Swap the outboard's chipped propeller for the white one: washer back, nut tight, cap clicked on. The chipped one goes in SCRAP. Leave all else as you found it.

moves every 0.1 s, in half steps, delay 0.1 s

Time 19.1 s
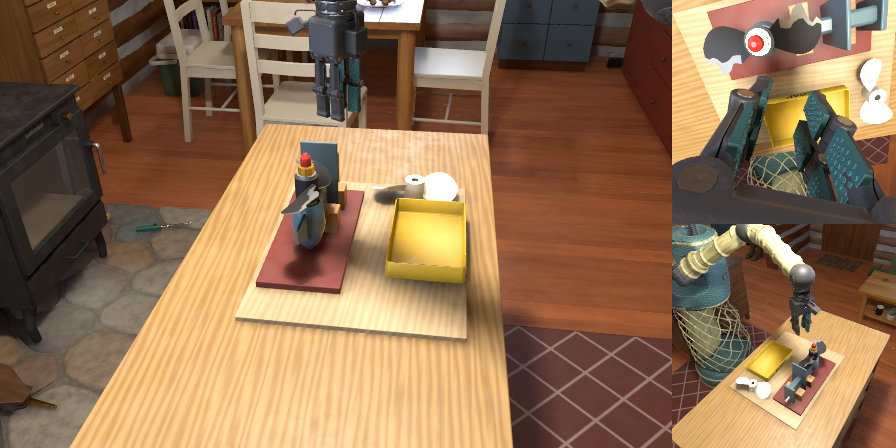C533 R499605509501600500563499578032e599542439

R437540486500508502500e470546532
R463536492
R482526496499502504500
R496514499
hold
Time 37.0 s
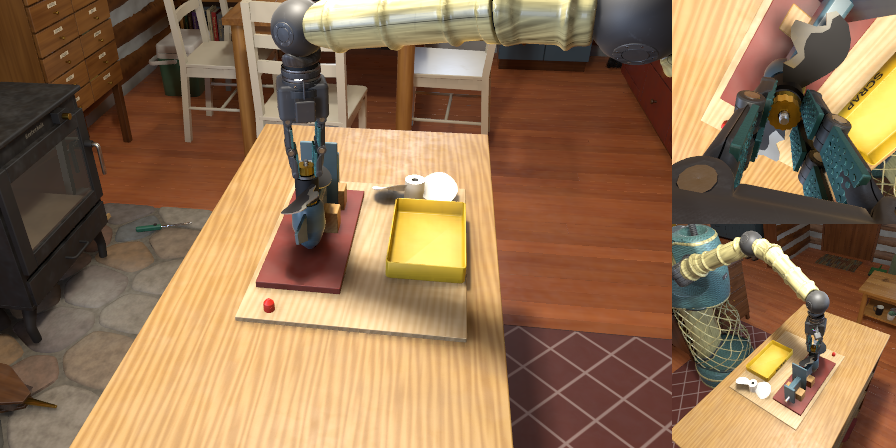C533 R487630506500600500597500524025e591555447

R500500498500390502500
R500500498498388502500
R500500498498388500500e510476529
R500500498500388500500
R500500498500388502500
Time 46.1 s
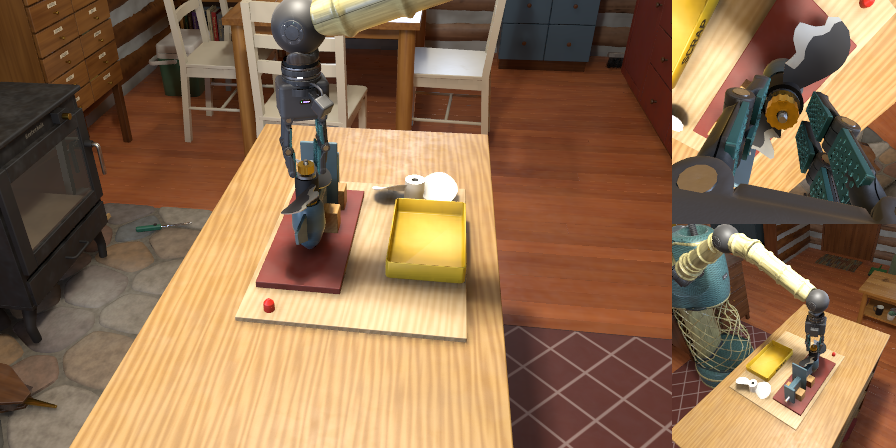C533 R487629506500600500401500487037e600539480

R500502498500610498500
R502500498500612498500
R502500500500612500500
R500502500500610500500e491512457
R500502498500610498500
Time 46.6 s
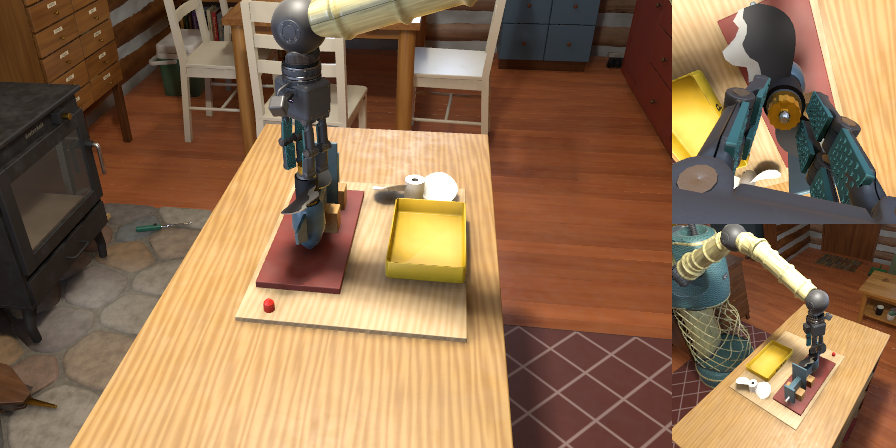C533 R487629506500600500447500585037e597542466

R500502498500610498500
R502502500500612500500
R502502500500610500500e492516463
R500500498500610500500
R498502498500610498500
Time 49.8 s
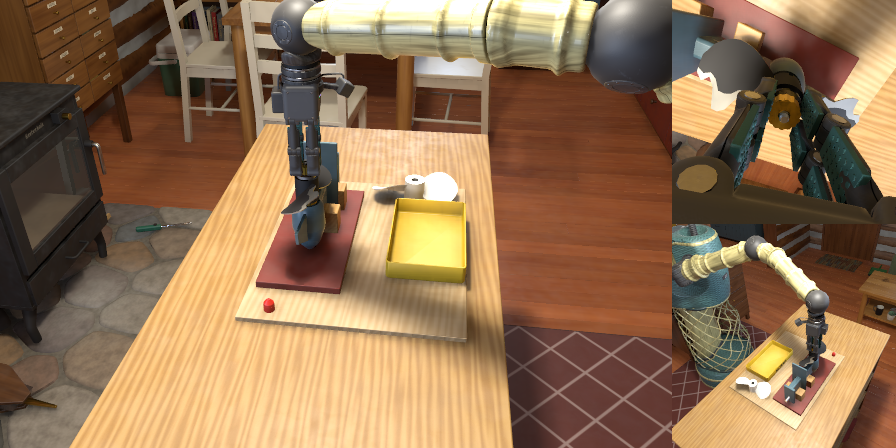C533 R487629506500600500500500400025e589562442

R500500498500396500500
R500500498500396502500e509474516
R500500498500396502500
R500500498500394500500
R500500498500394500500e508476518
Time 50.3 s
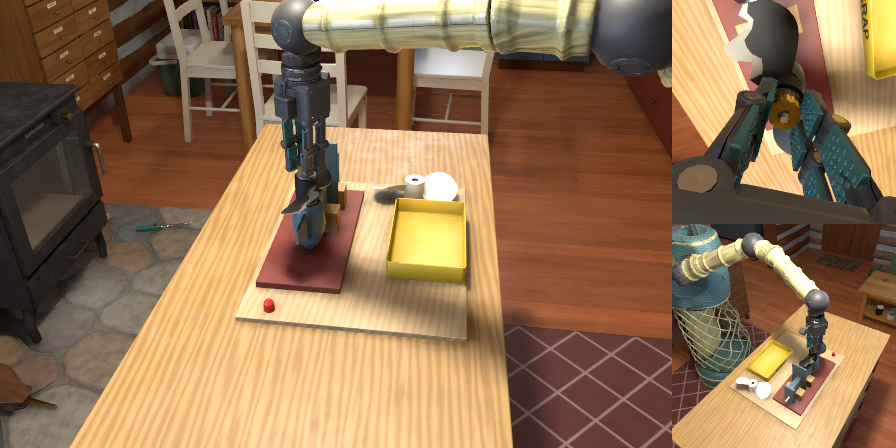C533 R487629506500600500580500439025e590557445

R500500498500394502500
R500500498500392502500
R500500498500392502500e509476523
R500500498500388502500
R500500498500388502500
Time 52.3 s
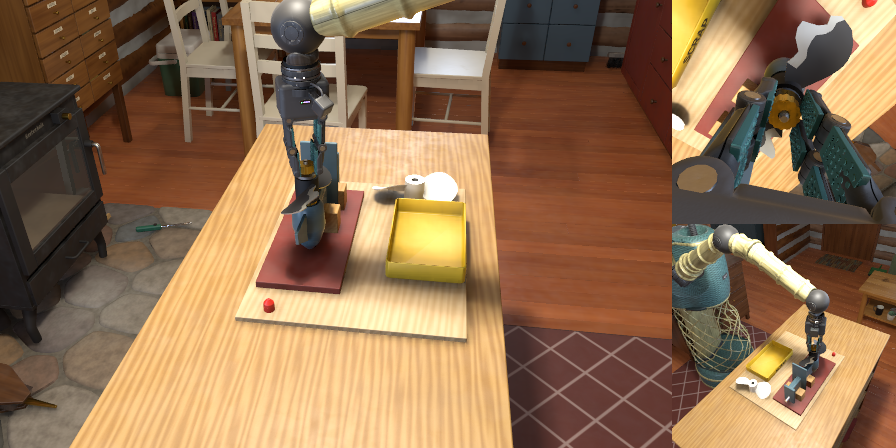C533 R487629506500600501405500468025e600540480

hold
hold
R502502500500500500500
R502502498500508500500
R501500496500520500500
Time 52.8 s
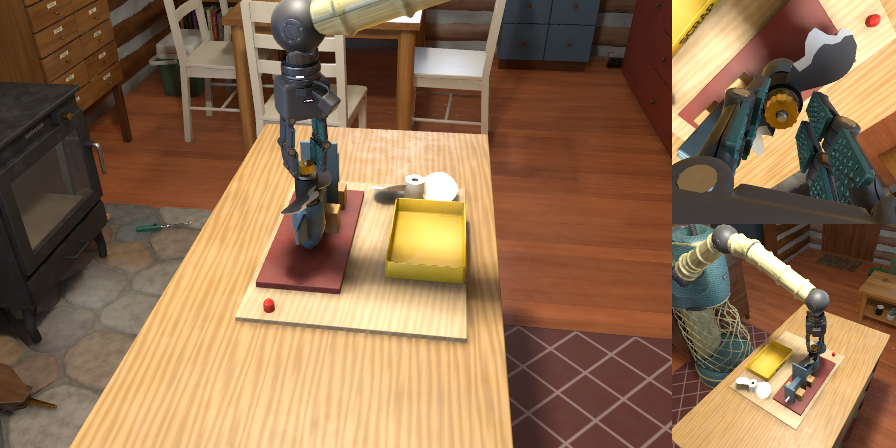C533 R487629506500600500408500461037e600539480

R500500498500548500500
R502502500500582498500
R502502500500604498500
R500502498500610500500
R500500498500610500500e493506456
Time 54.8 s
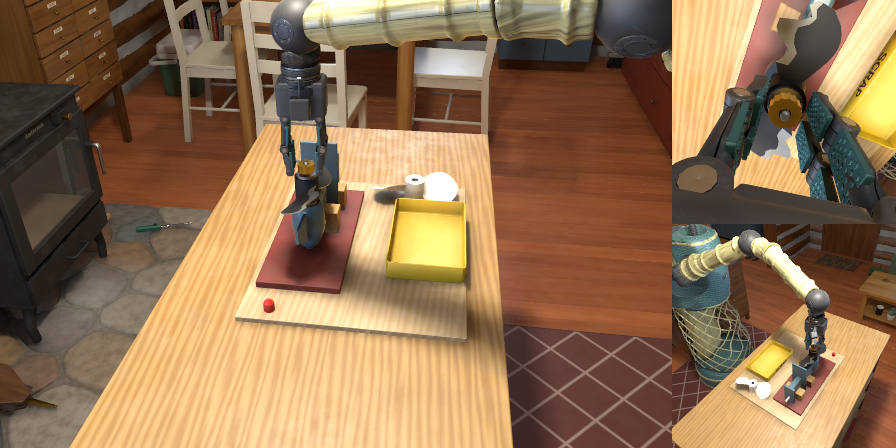C533 R487629506500600500597500476037e591555447

R500502498500606500500
R500502500500606500500
R500500500500604500500e493520486
R502502500500606500500
R500502498500596500500
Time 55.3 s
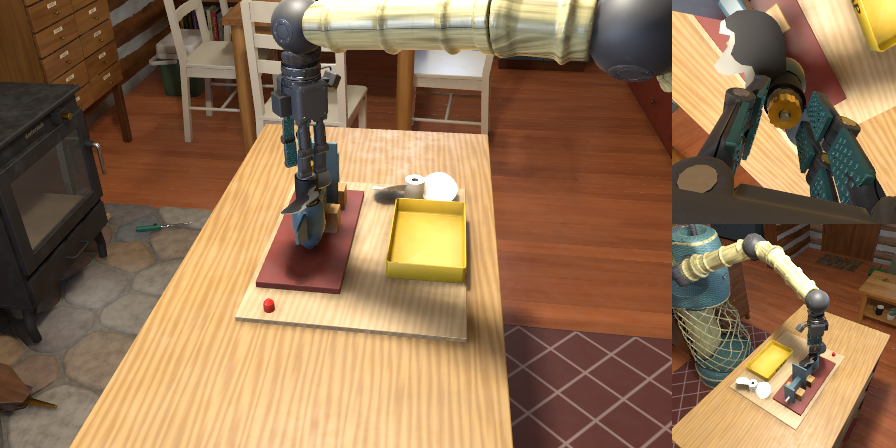C533 R487629506500600500543500409037e589560443

R502500500500566500500
R502502500500536500500e497508495
R500502500500516500500
hold
R500500498
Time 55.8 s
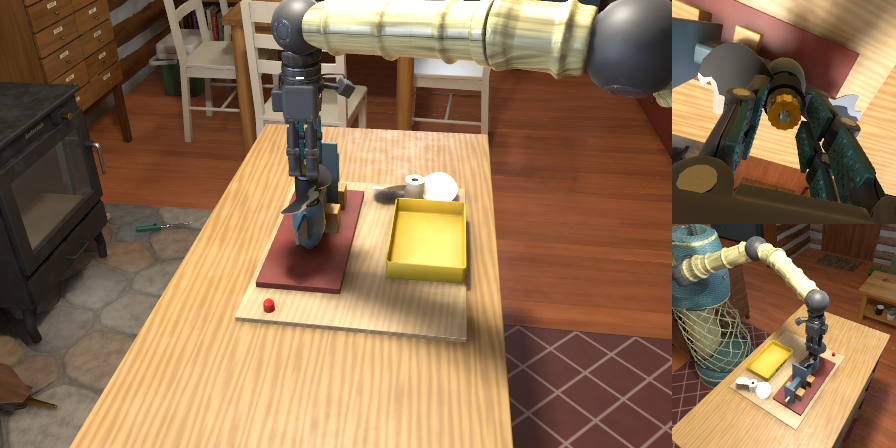C533 R487629506500600500490500401037e588563441

R502500498500498500463
hold
hold
hold
hold
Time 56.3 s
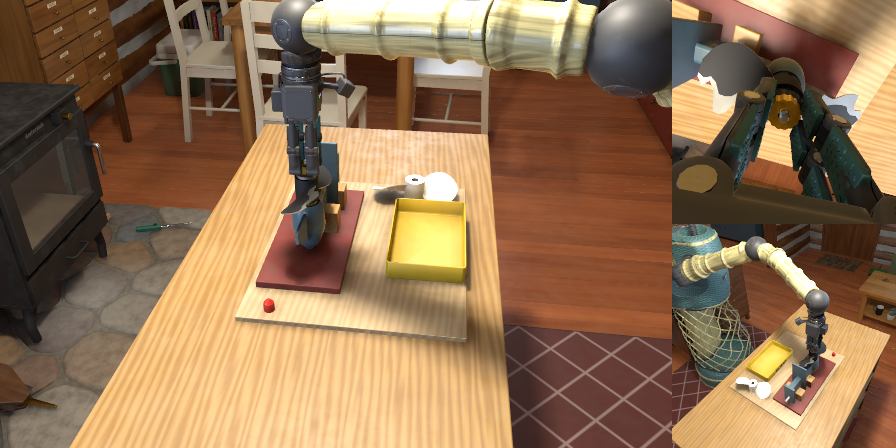C533 R487629506500600500490500400025e588563441

hold
R500502500500486500500
R500502500500466500500
R500502500500434500500
R500502500500408500500e506480511
R500502498500398500500
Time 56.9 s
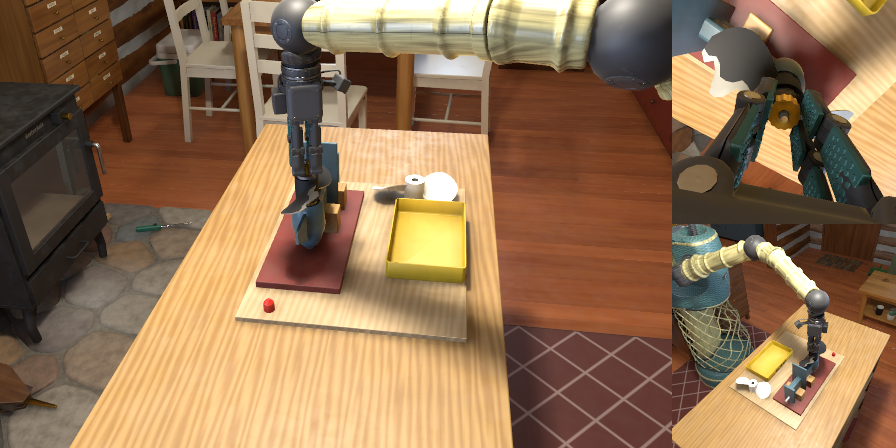C533 R487629506500600500526500403025e589561442

R500502498500394500500
R500502498500394500500e509478516
R500502498500394500500
R500502498500394502500
R500502498500394502500e508474520
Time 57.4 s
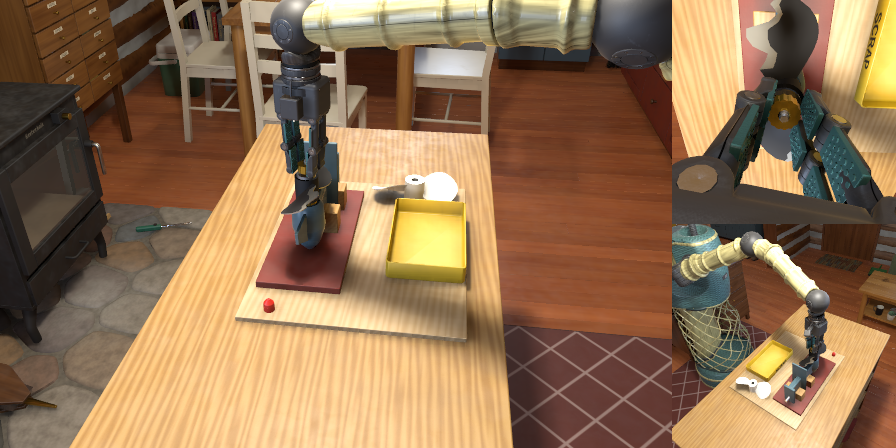C533 R487629506500600500598500478025e591555448

R500502498500392500500
R500502498500390500500
R500502498500390502500e509474524
R500502498500388502500
R500500498500388500500
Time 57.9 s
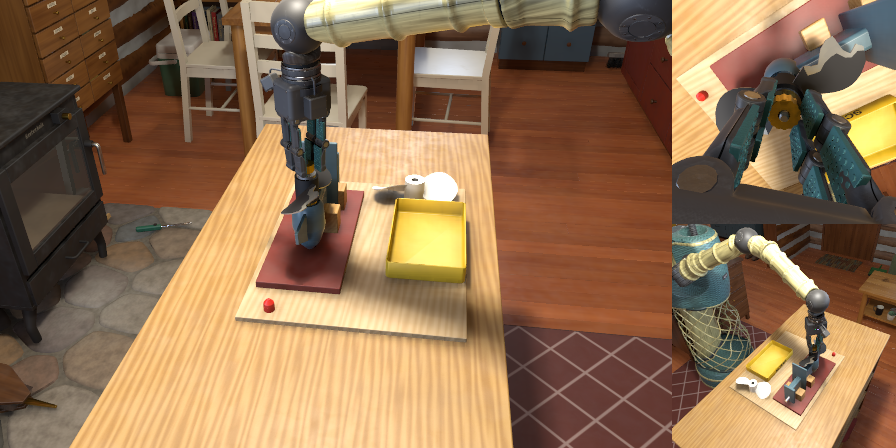C533 R487629506500600501576499564025e593550452

R500500498498388500500e510478531
R500500498498388502500
R498500498500390502500
R498500498500388502500
R498500498498390500500e514482538
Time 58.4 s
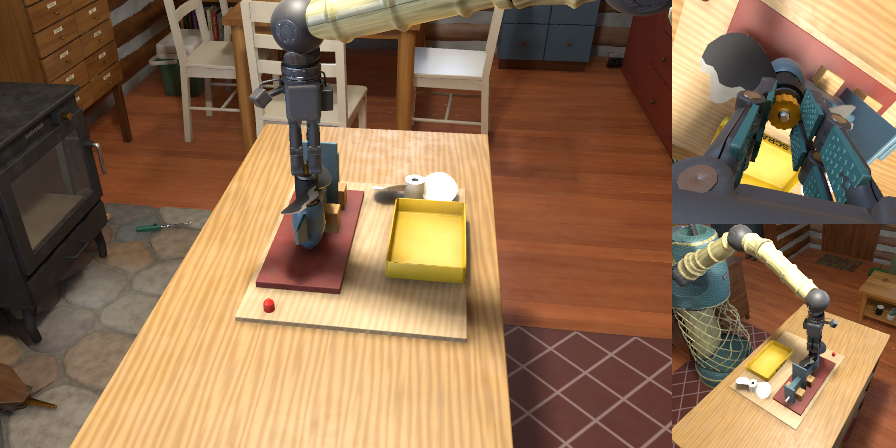C533 R487629506500600501482499598025e595545461

R499500496500390500500
R499500496500390502500
R499500496498388502500e512484539
R501500496498388502500
R501500496500390502500
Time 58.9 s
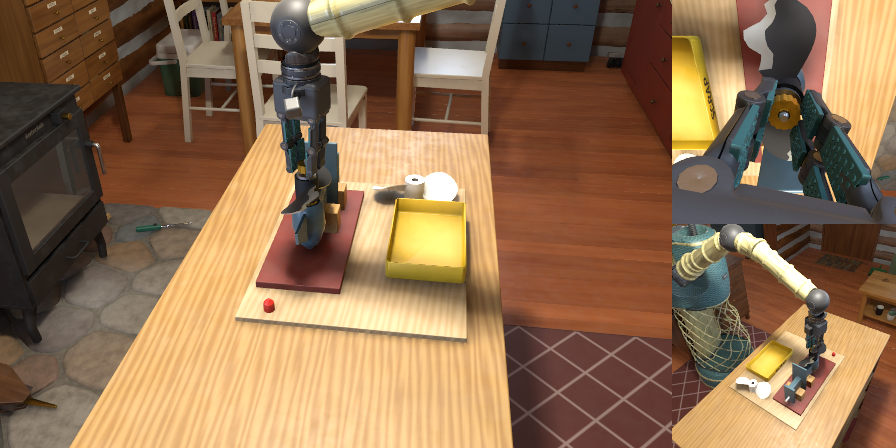C533 R487629506500600501406500534025e598541471

R499498496498390502500
R499498496498408502500
R501496496500440502500
R501494496500466500500
R501494496
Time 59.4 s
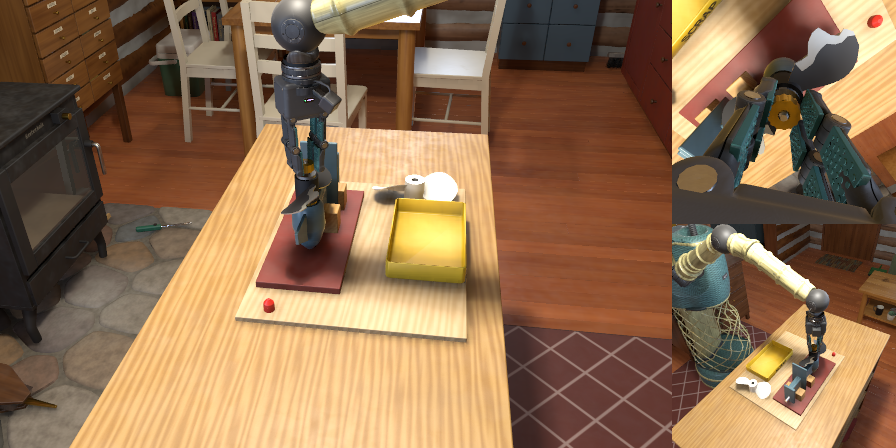C533 R487629506500600501410500457025e601539481

R500496498
hold
hold
hold
R501498496
R501486496e504492493
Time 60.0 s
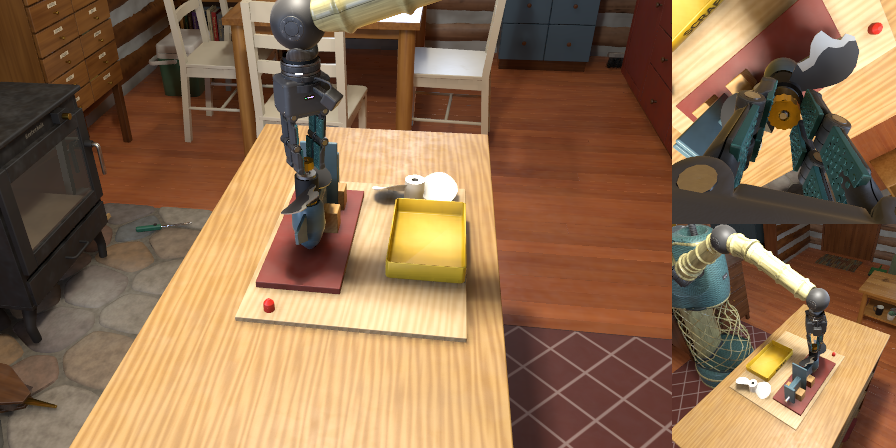C533 R487628506500600500411500454025e601539482

R501472496e506488491
R504464493500508502500
R512466484500516502500
R529480463500536500500
R545498442500556498500
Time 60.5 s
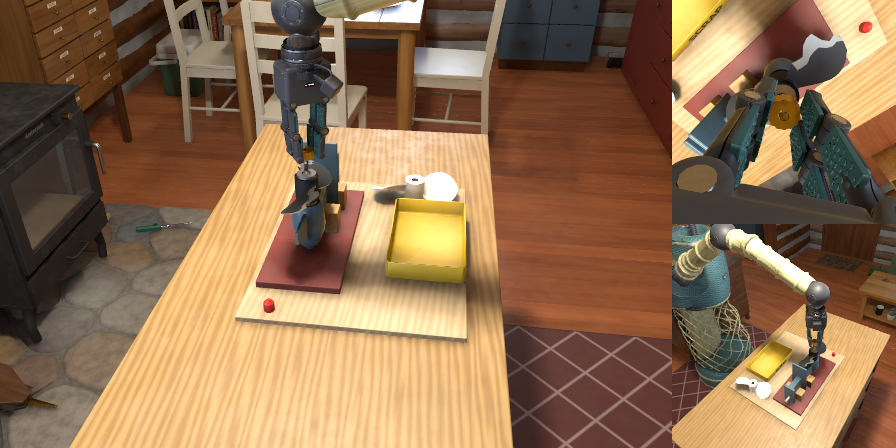C533 R488621505499600500409499459025e603535480

R552518432500576498500
R554532432500590498500e524466409
R548544439500594498500e517480403
R542550448500594498500e512492408
R537554455500594500500e507502413
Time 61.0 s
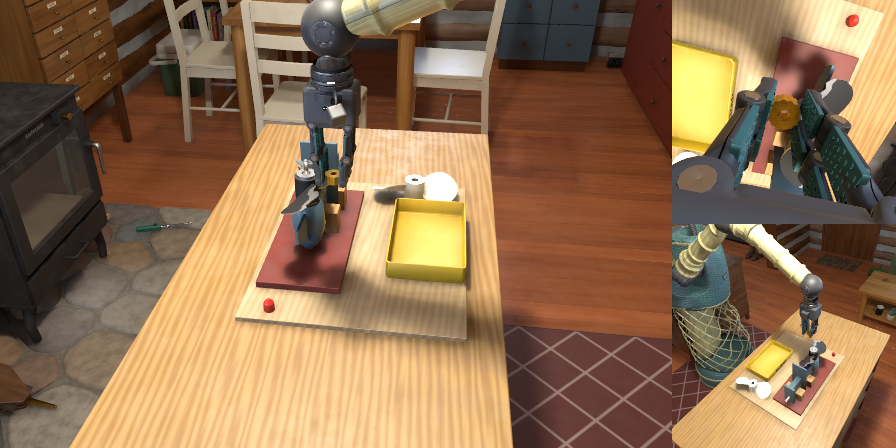C533 R500626488500600500404500529025e609526459

R534558458500594500500e502512415
R531562462500594500500e498520418
R526568465498592498500e494528423
R523574468498592498500e492538426
R522580474500590500500e488544432
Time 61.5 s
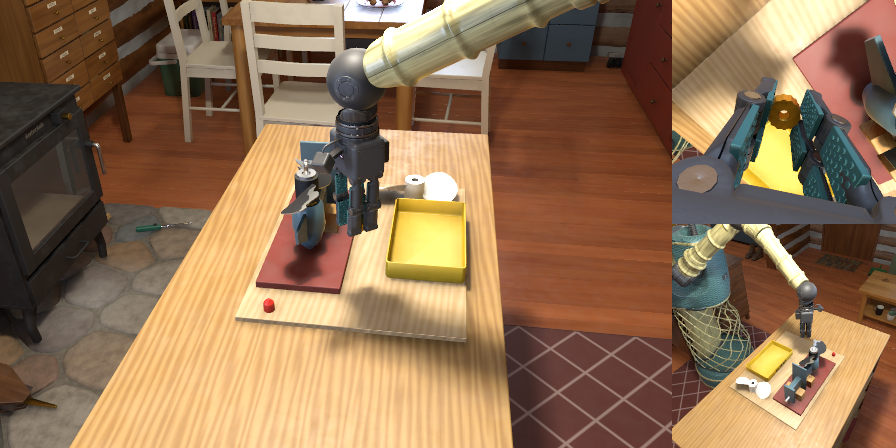C533 R509642477500600500462500593025e608530436

R517588479502588500500
R514594483500584500500
R508588490500560500500
R505572497500536500500e482540482
R502548498500516500500
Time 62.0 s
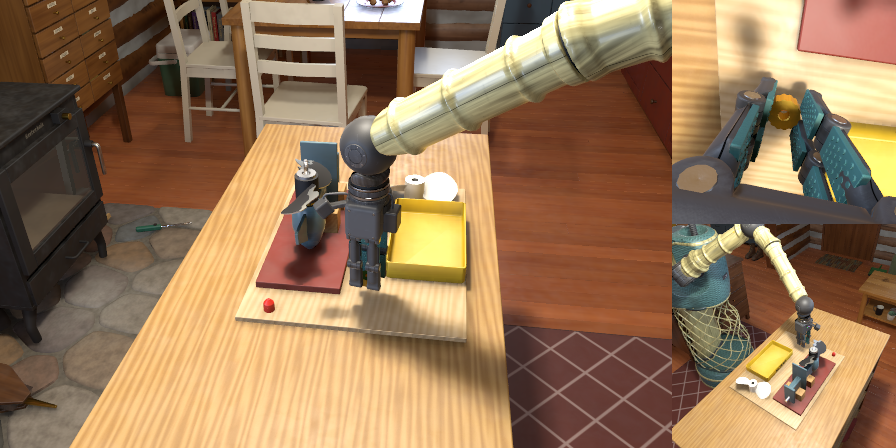C533 R513667471500600500538500592025e601547422

R500530498
R500518498
R500514500
hold
hold
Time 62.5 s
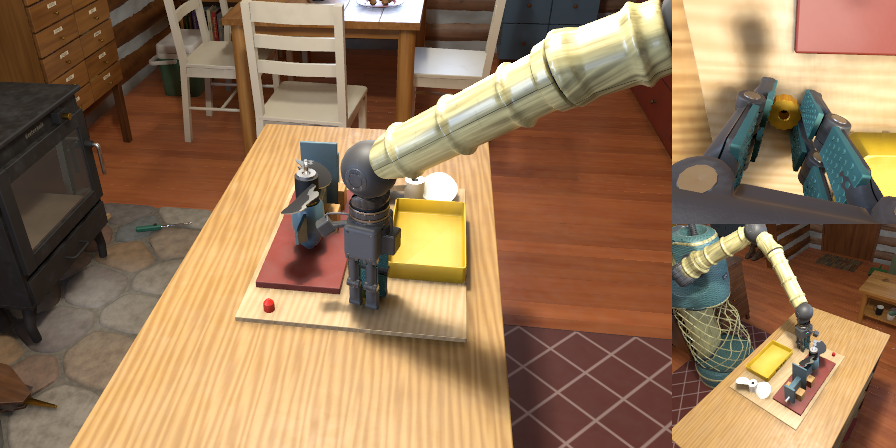C533 R513673471500600500542500591025e600549422

R502510498500500500514
hold
hold
hold
R500498500
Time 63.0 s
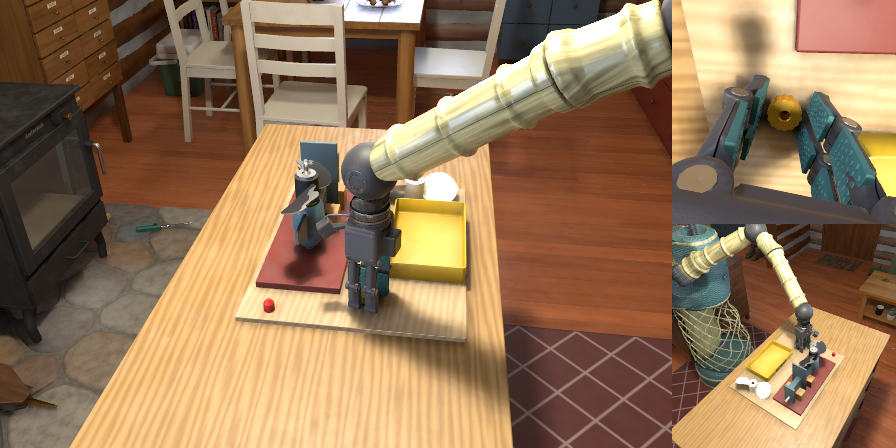C533 R513674471500600500542500591039e600550422

R500484502
R500458502500500500507
R500428502
R495408505e531440519
R489400512e528440529
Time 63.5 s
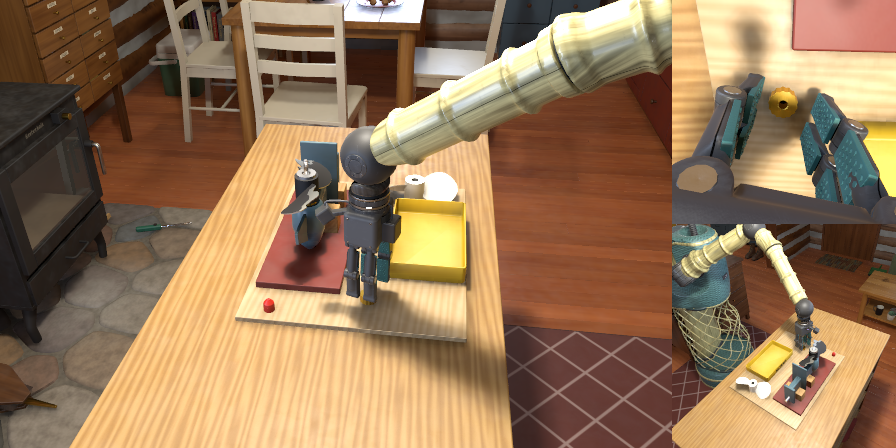C533 R513665471500600500542500591046e603545422

R483400523500506500500e522456523
R477406532500516500500e515472518
R471412537500522500500e504484521
R465416548500528500500e494494529
R457426556498532500500e486504538
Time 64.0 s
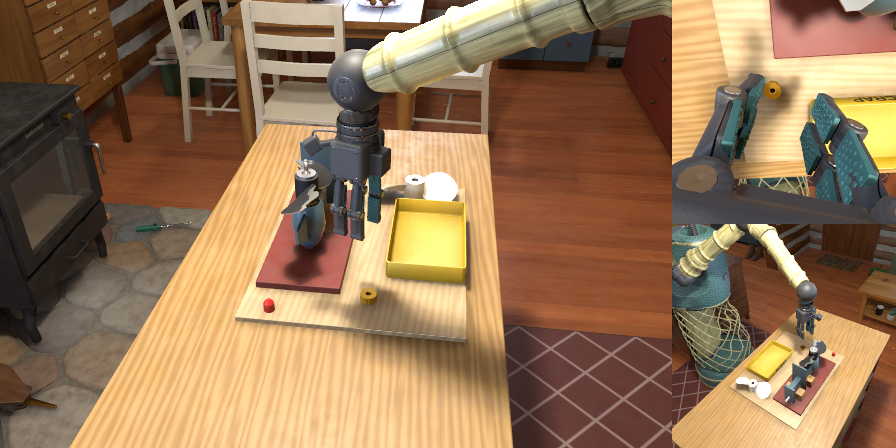C533 R508638478500600500551500586046e607535428

R451434563498534500500
R448448568500534500500
R443460573500532500500
R445474572500526500500
R453494563500520500500
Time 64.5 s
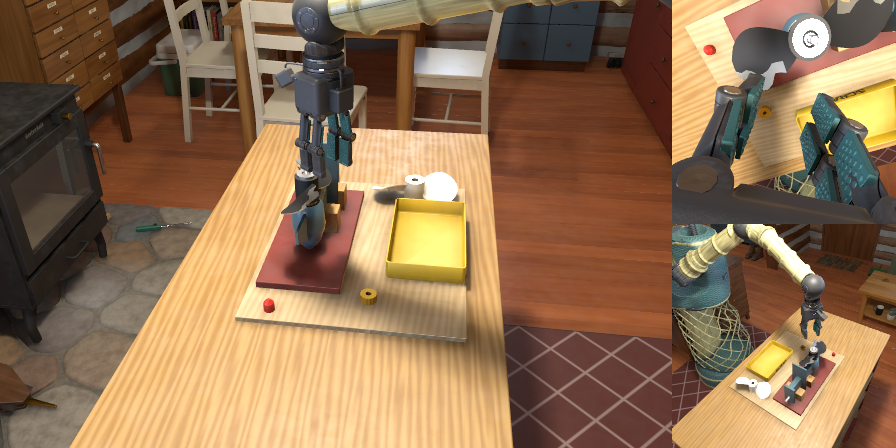C533 R495620496500600500575500566046e600540442

R466510544500514502500
R481518522
R492516507502502502500
hold
hold
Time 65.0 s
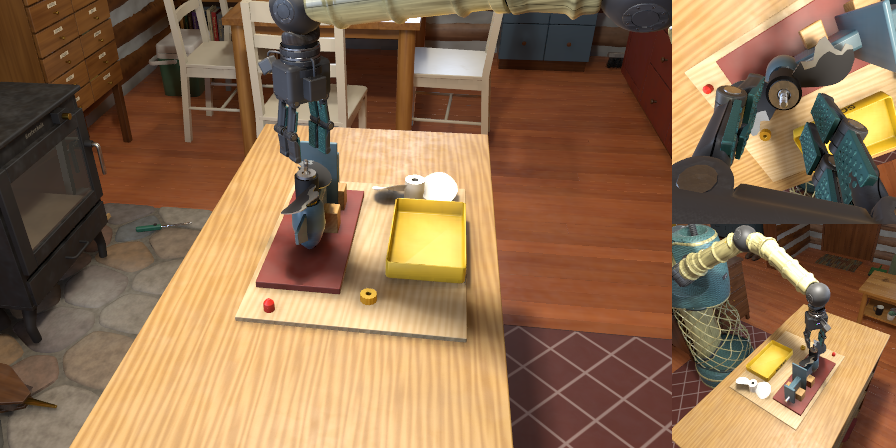C533 R487622506500600500582500558046e594548453

R502502500500500500500
hold
R500506500
R500516498e497506493
R502528498
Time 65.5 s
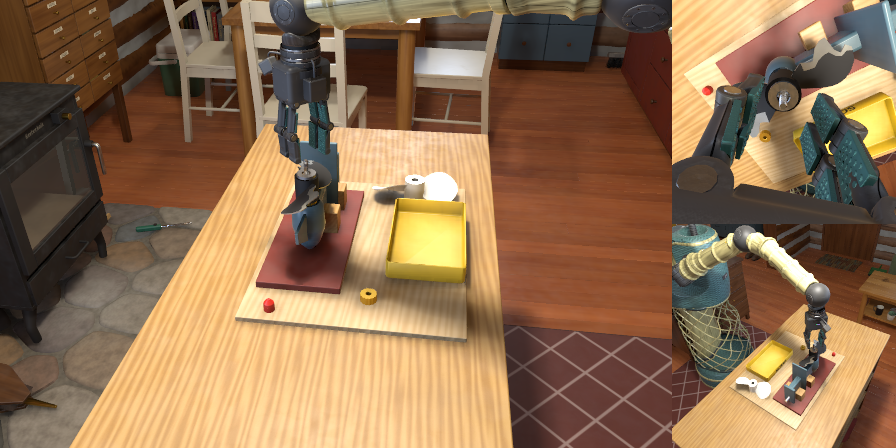C533 R487622506500600500582500558046e594548453

R502538498
R502536498
R500528498
R500516498
R500510498
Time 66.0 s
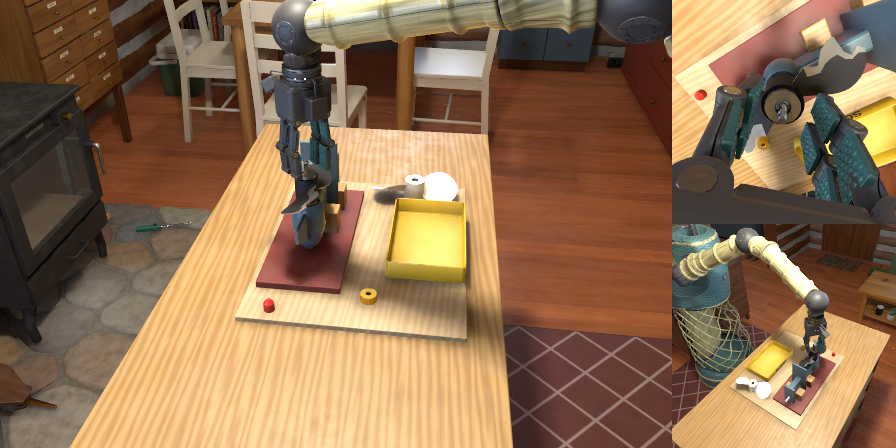C533 R487630506500600500582500558046e593551452

R500506498
hold
R502502500500500500460
R502502500500500500460
R502502498500500500460
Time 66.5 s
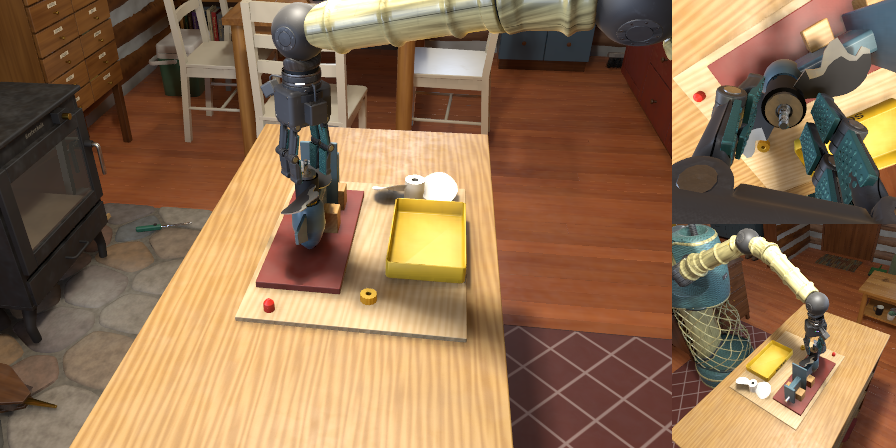C533 R487631506500600500582500558046e592551452

R500502498
hold
hold
R502500500500500500460
R502500498500500500490
R500500498500500500490
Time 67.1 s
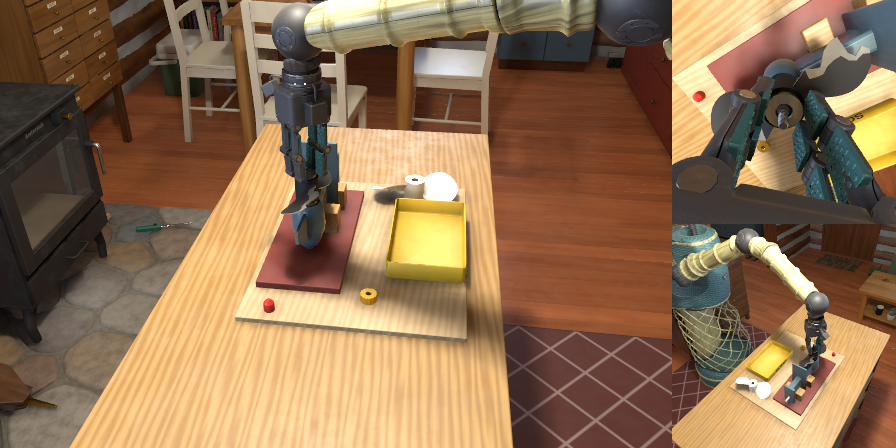C533 R487632506500600500582500558030e592551452

R500500498500500500490
hold
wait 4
R500488500
R500474500
R502458500
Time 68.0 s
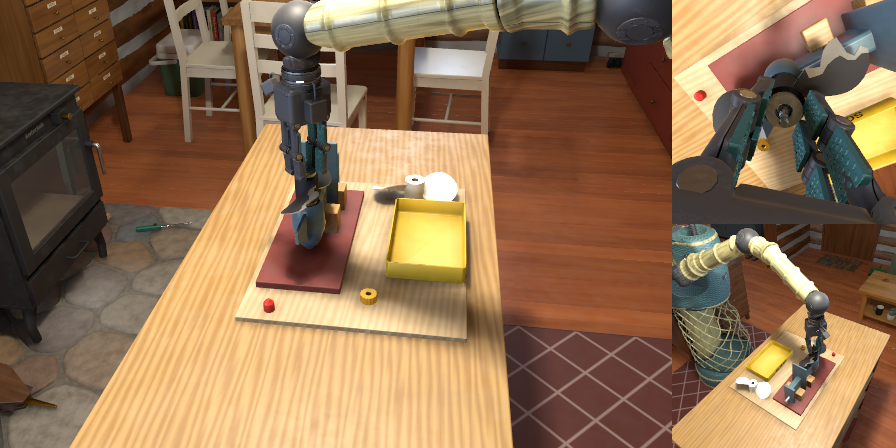C533 R487630506500600500582500558030e592551452

R503450497
R503456486500504500500
R503470470500510500500e509490477
R503484441500520500500e510494453
R504498415500528500500
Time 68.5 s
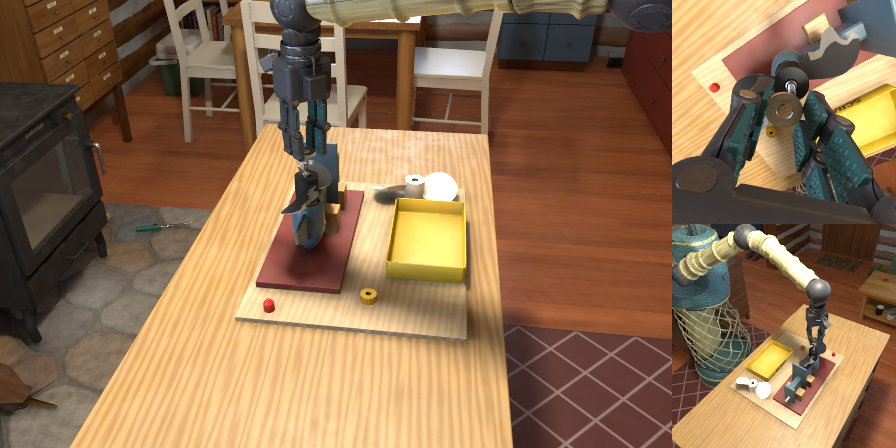C533 R487619502500600500585500553030e595547450

R505514401500536498500
R505530401500540498500
R504548409500540500500
R504560417500538500500e507524430
R504572425500528500500e501532439
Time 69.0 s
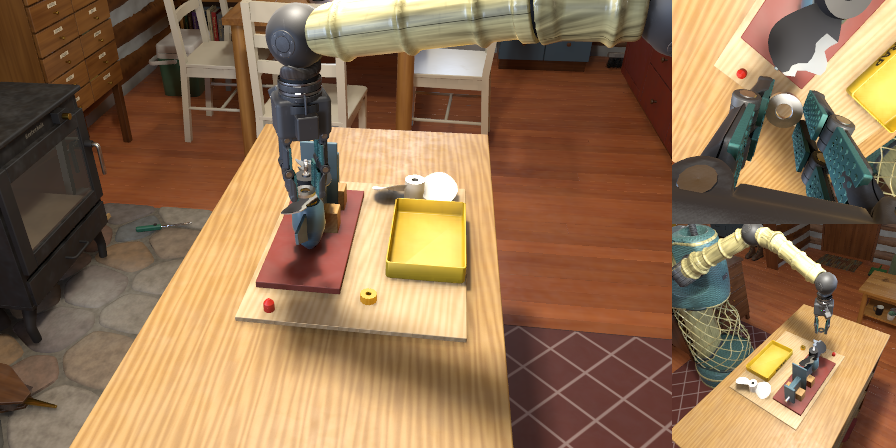C533 R488626477500600500598500521030e597549432

R504584437500518500500e500532453
R502594453498510500500e495536468
R503598470
R501602484
R501602494
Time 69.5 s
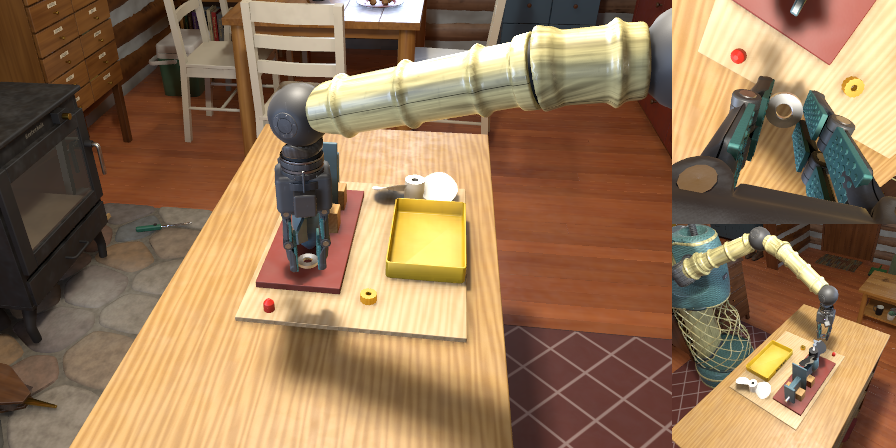C533 R488650463500600500600500509030e596559420

R502594500e487540495
R502580500
R500558498
R500540500
R502524500
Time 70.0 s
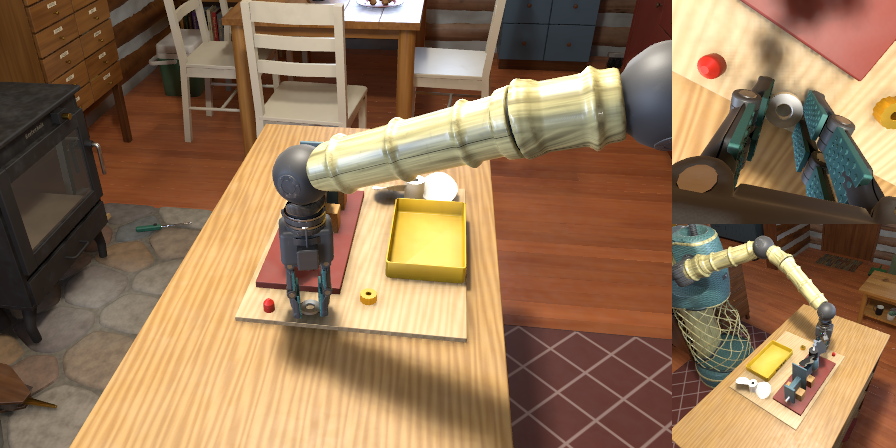C533 R488671463500600500600500509030e592570420

R500516500
R500508500
hold
hold
R500508500502500500513
hold
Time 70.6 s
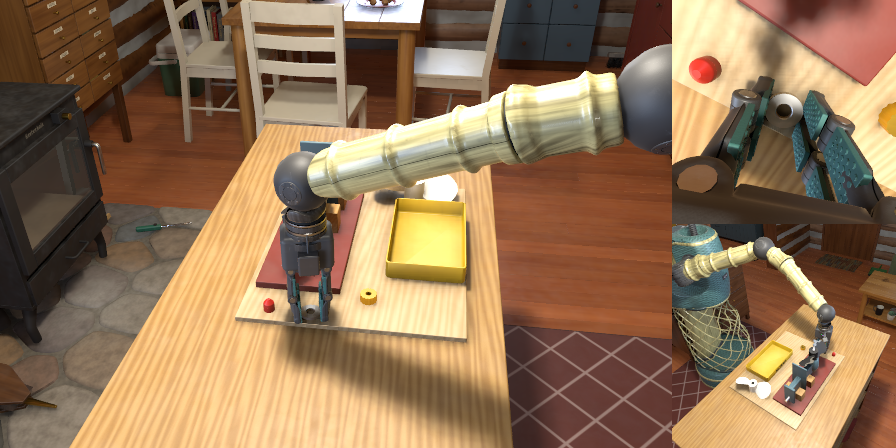C533 R488673463500600500600500509030e591571420

hold
hold
R502496500500500500514
R502482500
R500456500500502500500
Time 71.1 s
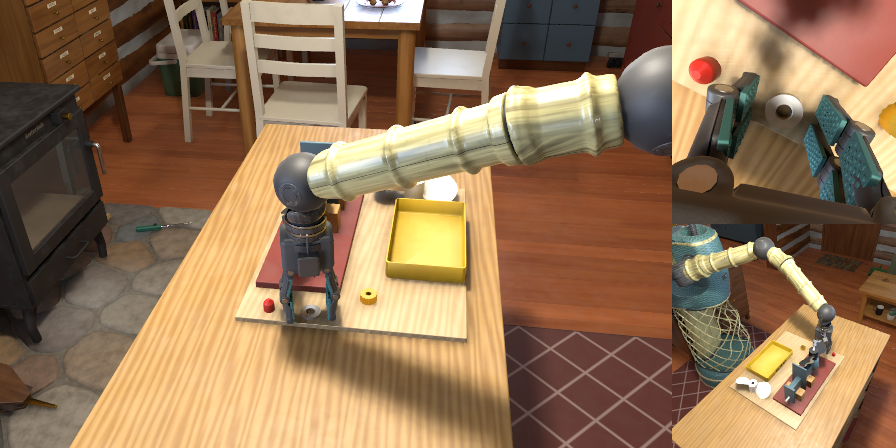C533 R488673463500600500600500509057e591571419

R500426502500508500500
R500404508500512500500e519454498
R501396515500514500500e518454502
R500396520498516500500e516454510
R498400528500516500500
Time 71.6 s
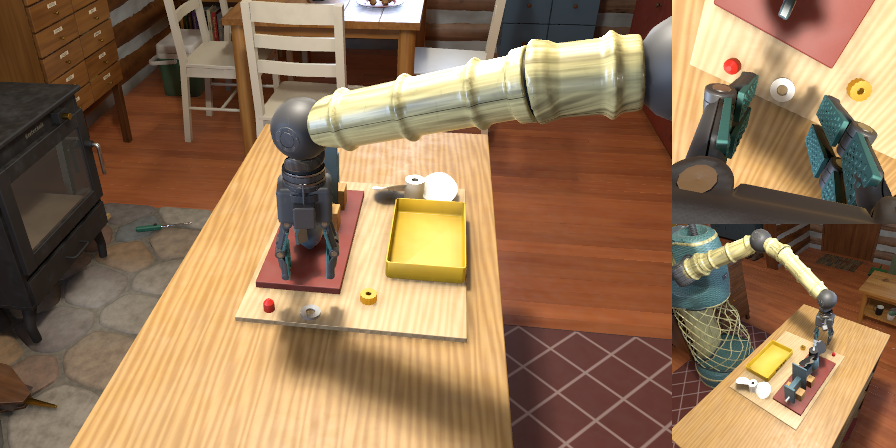C533 R488647466500600500600500498057e596559420

R499406541500516500500
R499408553500516500500
R496418567500514500500
R495430579500512500500e492480554
R497448589500508498500e489488561
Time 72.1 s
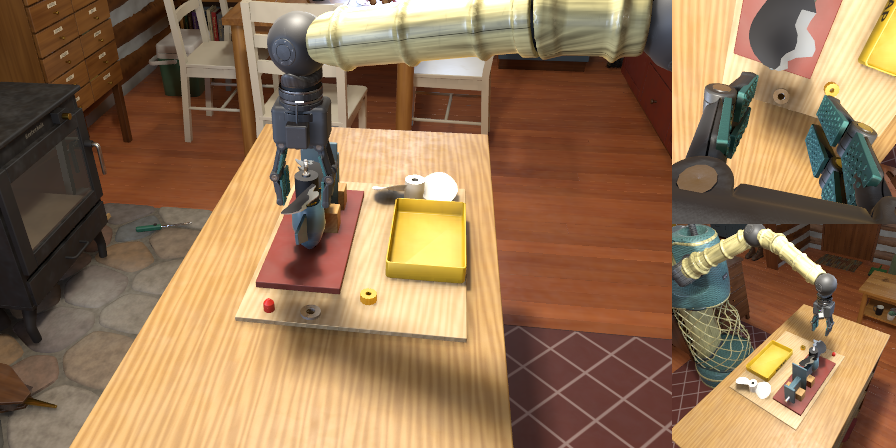C533 R488625479499600500599501485057e597552428

R495464595e487492569
R496482593e487498569
R497500581e487504559
R497512559e491506541
R499516533500500502500e493504521
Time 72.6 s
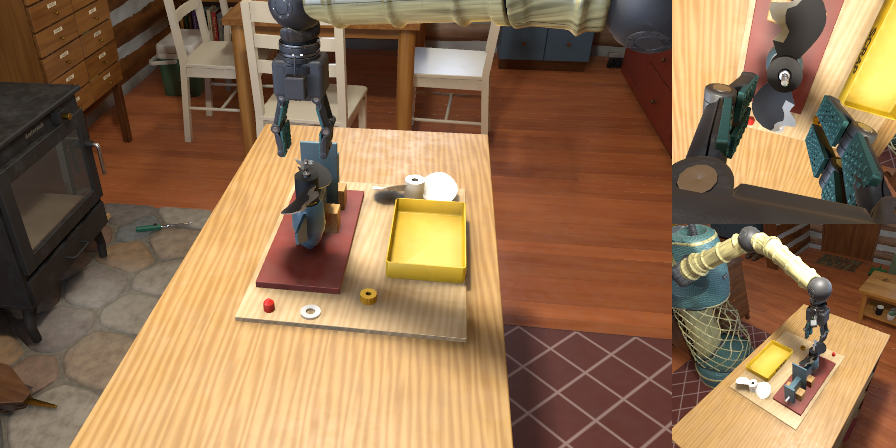C533 R487619503501600500599500483057e593551445

R501514515e498502510
hold
hold
hold
R500502498
R500508498
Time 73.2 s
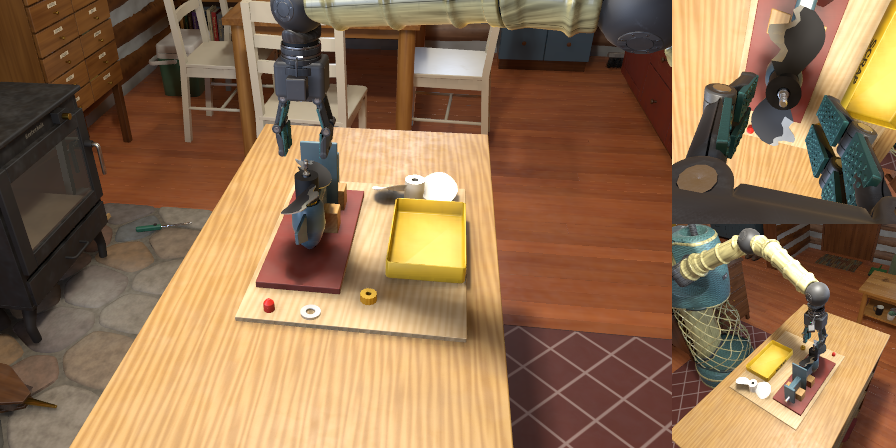C533 R487621506500600500599500483057e592552448

R500516498
R500530498
R500542498
R500548498
R500548498
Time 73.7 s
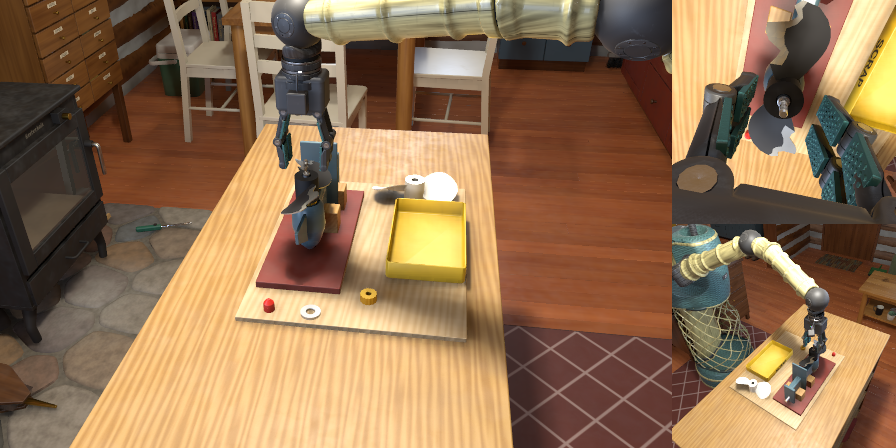C533 R487628506500600500599500483057e592554447

R500540498
R500528500
R502518500
R502512500
R500506498
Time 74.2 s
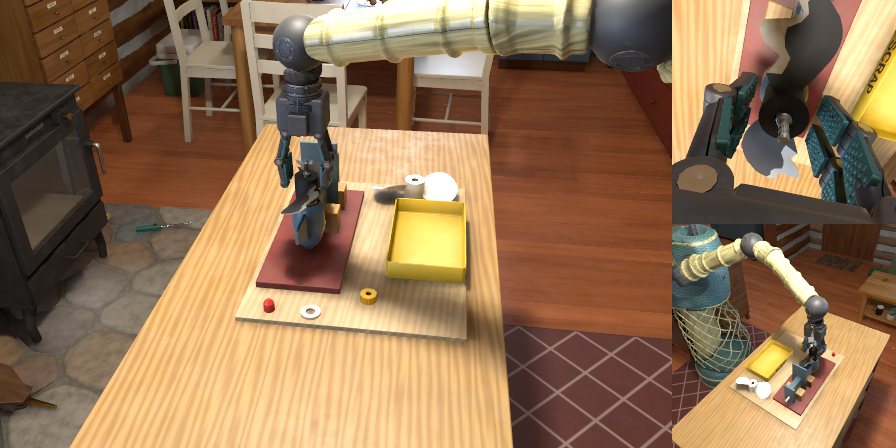C533 R487636506500600500599500483057e590557447

hold
R500502498500500500460
R502502500500500500460
R500500500500500500460
R500500500500500500461
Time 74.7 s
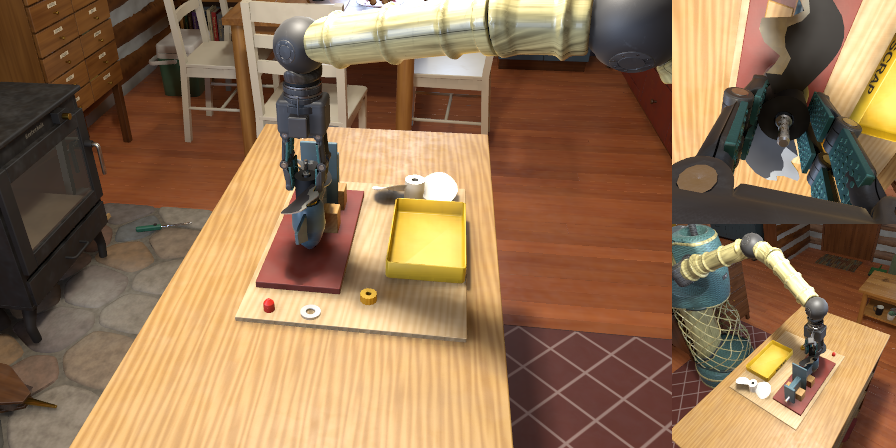C533 R487637506500600500599500483039e590557447

R500500498
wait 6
R502498500
hold
hold
hold
R500486498
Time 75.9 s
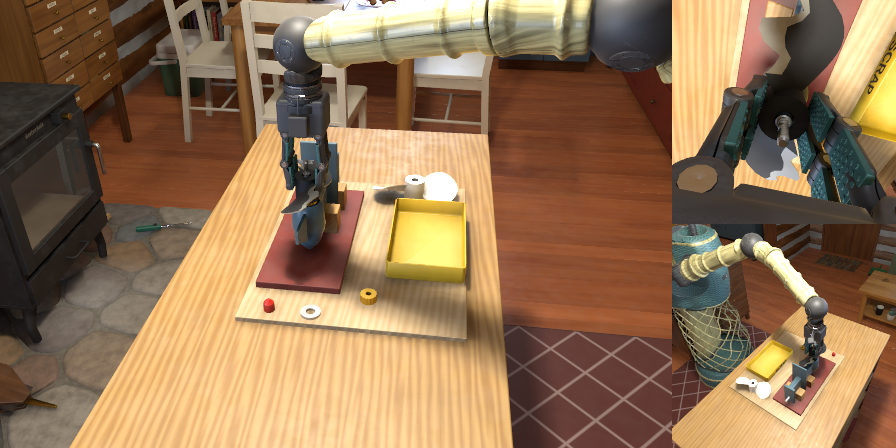C533 R487636506500600500599500483039e590557447

R500470498e505490497
R502450498
R502440498
R500434500
R502436500
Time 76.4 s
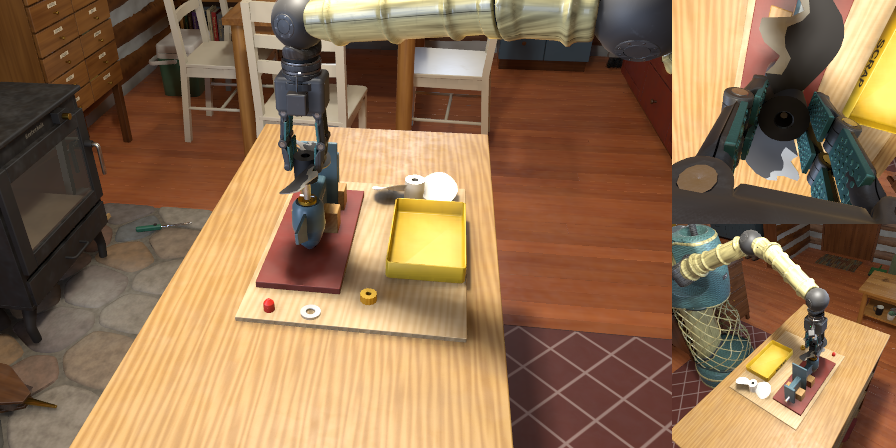C533 R487625506500600500599500483039e591554447

R504438499
R511446498
R527464500e518472483
R546488504
R571514505
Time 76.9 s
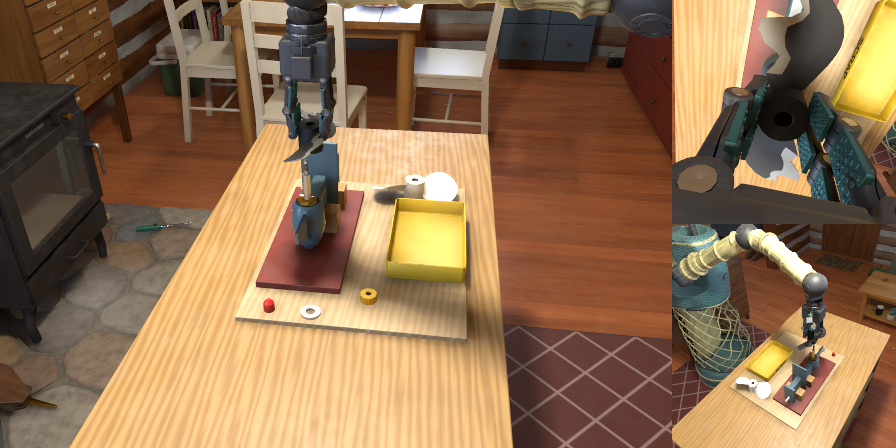C533 R491612506499600500599501483039e595547447

R587532507
R591546506
R589556507e529474453
R587562507
R585564506
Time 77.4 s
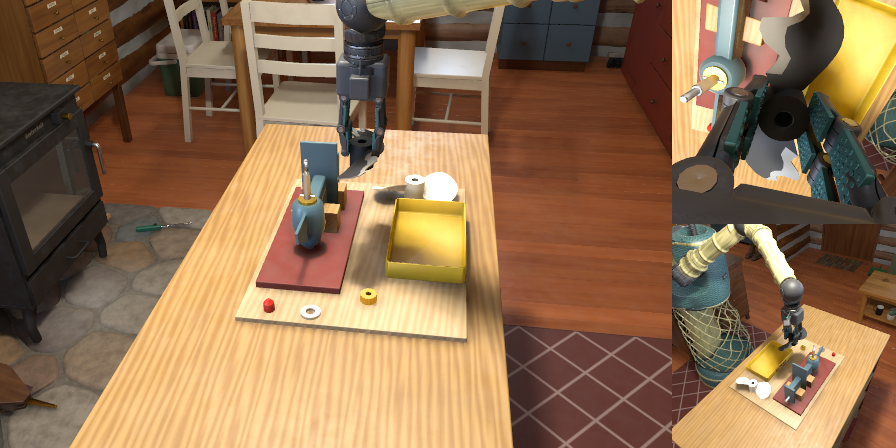C533 R514623508499600500599501483039e604537434

R583566506
R580568507e513492478
R574572506
R567572504
R556566504500498498500
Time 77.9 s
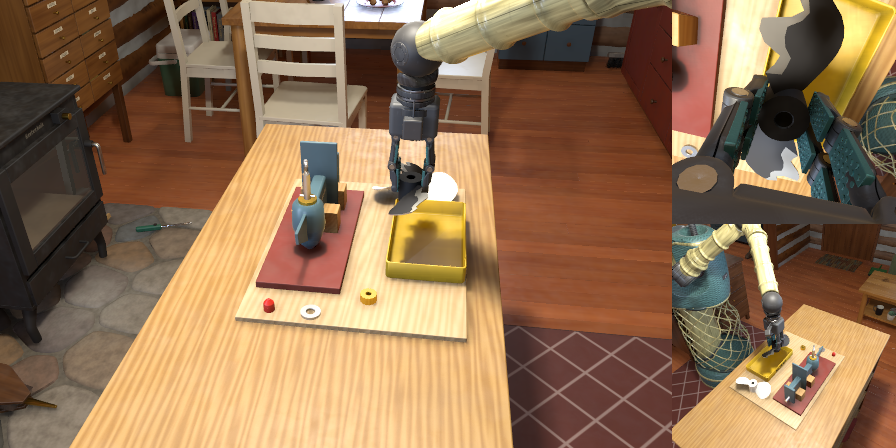C533 R535642509499600500599501483039e608534428

R542554505
R524540501
R511528498
R504512499
hold
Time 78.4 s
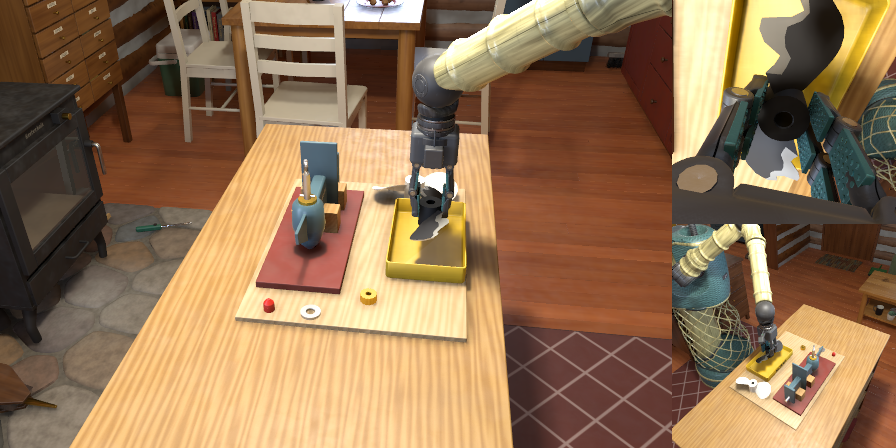C533 R543654510500600500599500484039e607535429

hold
R500500500
hold
hold
hold
R500502500
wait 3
